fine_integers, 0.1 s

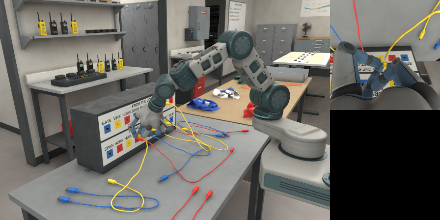R 624 223 143, 52 -3 -86, 64 67 37, 23, tips 0 -25 127, -23 0 98, 0 18 156, -18 0 156. Base. Camera -9 963 571, 54 -78 -31, -83 -56 -2
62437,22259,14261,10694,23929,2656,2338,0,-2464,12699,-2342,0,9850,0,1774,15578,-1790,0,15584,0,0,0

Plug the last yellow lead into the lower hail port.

63251,19825,14947,10210,24262,2761,837,0,-2469,12700,-2338,0,9839,0,-179,14451,156,0,14465,16,0,0
